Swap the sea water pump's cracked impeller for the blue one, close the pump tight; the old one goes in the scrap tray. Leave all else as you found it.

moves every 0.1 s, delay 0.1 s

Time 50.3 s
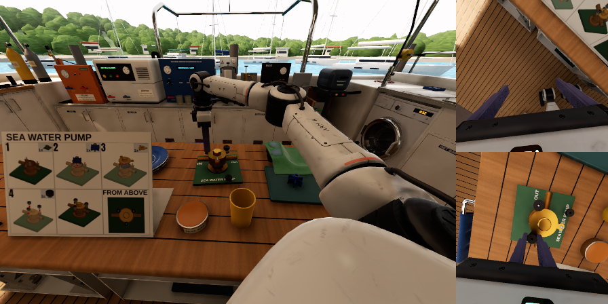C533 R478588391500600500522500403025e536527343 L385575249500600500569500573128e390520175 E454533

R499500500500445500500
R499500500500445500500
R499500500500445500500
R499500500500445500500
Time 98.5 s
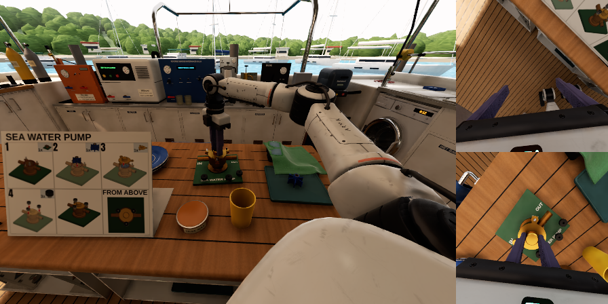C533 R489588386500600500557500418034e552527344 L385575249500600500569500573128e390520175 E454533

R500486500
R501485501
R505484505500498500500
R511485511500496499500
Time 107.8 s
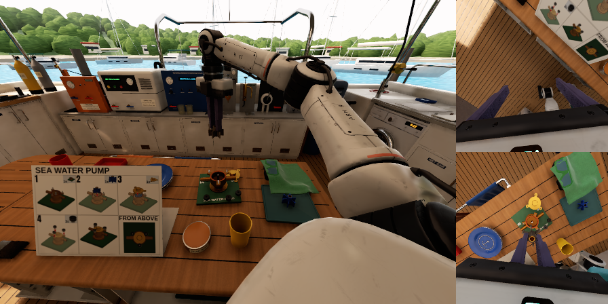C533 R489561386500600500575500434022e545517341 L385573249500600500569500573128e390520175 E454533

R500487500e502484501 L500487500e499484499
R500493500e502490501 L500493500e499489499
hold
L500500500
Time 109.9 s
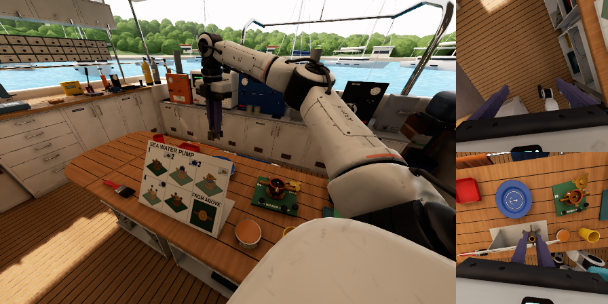C533 R488563385500600500575500434022e545517341 L385575249500600500569500573128e390520174 E454533

B500500581
B500500581
B500500579
B500500577
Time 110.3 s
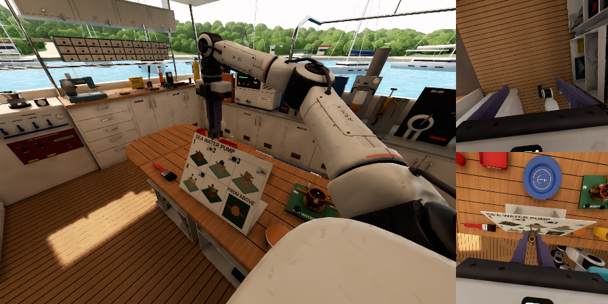C533 R488563385500600500575500434022e545517341 L385575249500600500569500573128e390520174 E454533

B500500574
B500500570
B500500566
B500500561
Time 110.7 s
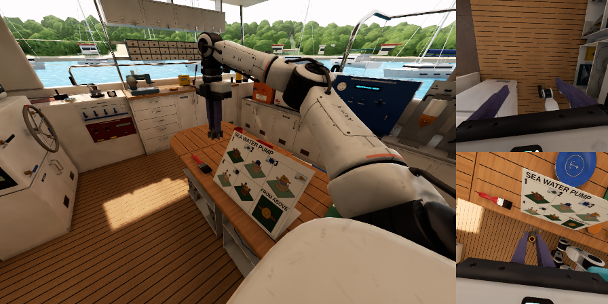C533 R488563385500600500575500434022e545517341 L385575249500600500569500573128e390520174 E454533

B500500554
R501500500 B500500547
L501499501 B500500540
B500500533
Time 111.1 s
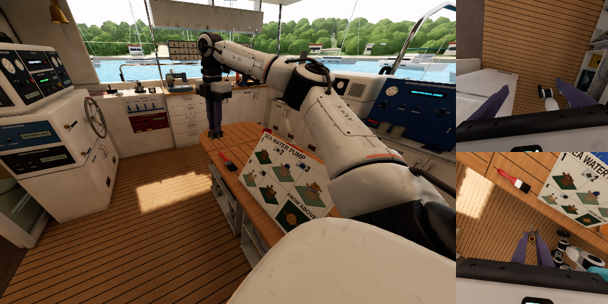C533 R488563385500600500575500434022e546517341 L385575249500600500569500573128e390520174 E454533

R501499501 B500500525
B500500516
R502500500 L500500501 B500500507
B502500500
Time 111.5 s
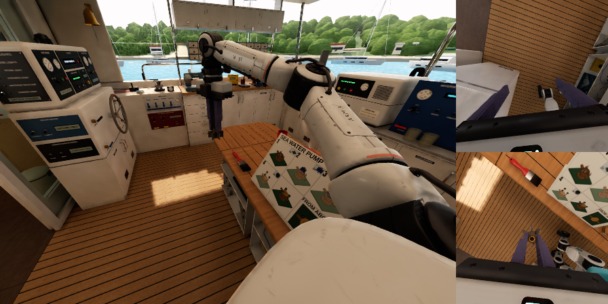C533 R489563386500600500575500434022e546517341 L385575249500600500569500573128e390520175 E454533

B507500495
B513500491
B519500487
B525500482
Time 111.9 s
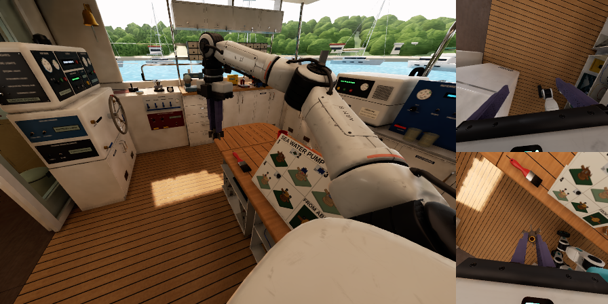C532 R489563386500600500575500434022e546517342 L385575249500600500569500573128e390520175 E454533

B532500478
L500501502 B537499474
R500501501 B542499470
L500500501 B547498467
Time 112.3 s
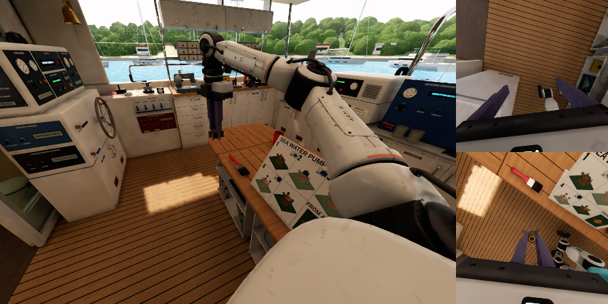C532 R489563386500600500575500434022e546517342 L385575249500600500569500573128e390520175 E454533

B551498464
B555498461
R500500501 B559498458
B563498456
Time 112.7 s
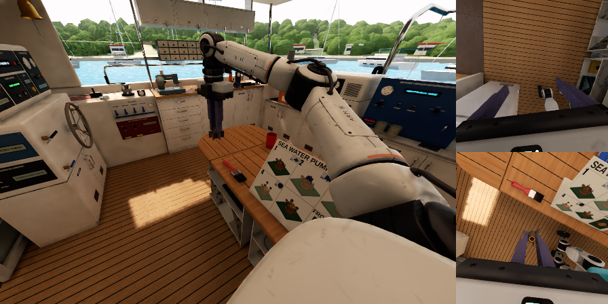C532 R489563386500600500575500434022e547517342 L385575249500600500569500573128e390520175 E454533

B566497454
B568497452
B570497450
R501500500 B571497449
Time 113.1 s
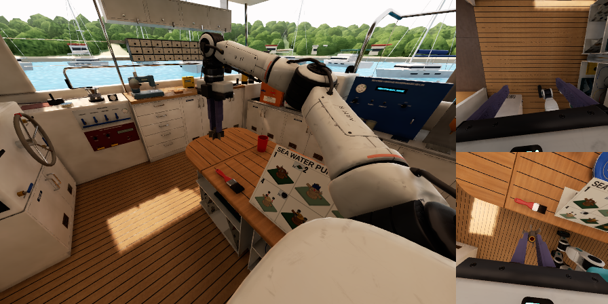C532 R489563386500600500575500434022e547517341 L385575249500600500569500573128e390520175 E454533

B572496449
L501500501 B572496450
B572497450
B571497450
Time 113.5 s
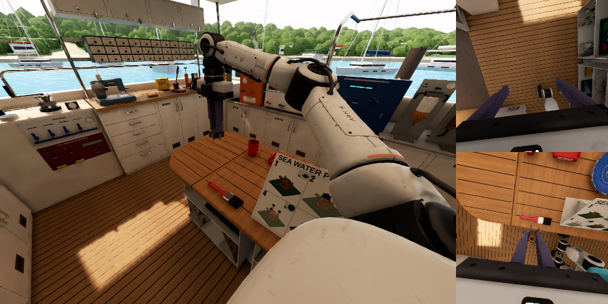C533 R490563386500600500575500434022e547517341 L385575249500600500569500573128e390519175 E454533

B569497450
B567497452
B565497454
B563497456
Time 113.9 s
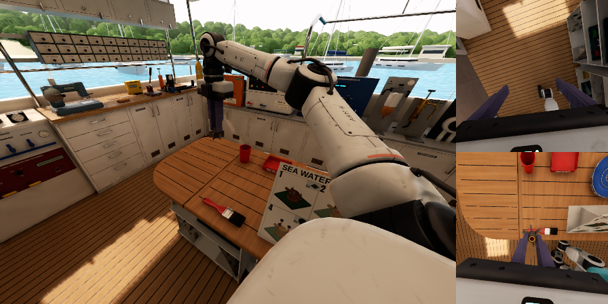C533 R490563386500600500575500434022e547517341 L385575250500600500569500573128e390519175 E454533

B560498458
B555498461
B551498464
B546498467
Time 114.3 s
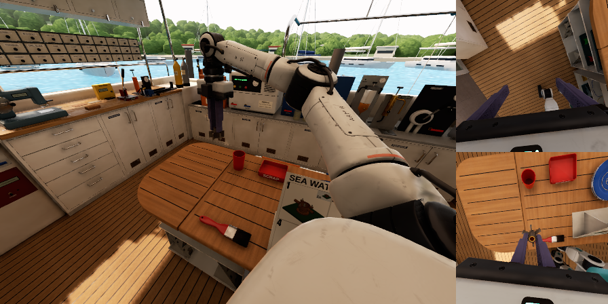C533 R490563386500600500575500434022e547517341 L385575249500600500569500573128e390519175 E454533

R500500500 L500500499 B542499470
B536499474
B531500478
R500499499 B525500482
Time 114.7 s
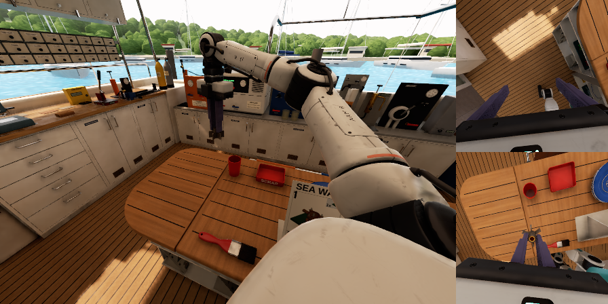C533 R489563386500600500575500434022e547517341 L385575249500600500569500573128e390520175 E454533

R499499499 L500499499 B519500487
B513500491
B507500495
hold
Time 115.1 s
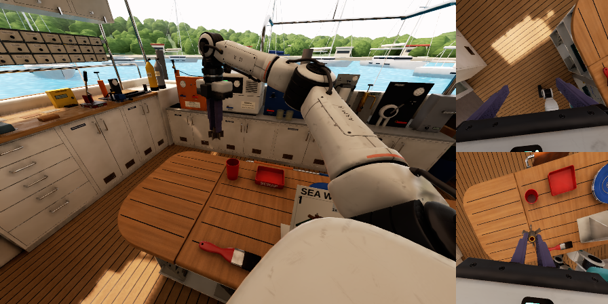C533 R489563385500600500575500434022e546517341 L385575249500600500569500573128e390520175 E454533

hold
hold
hold
hold
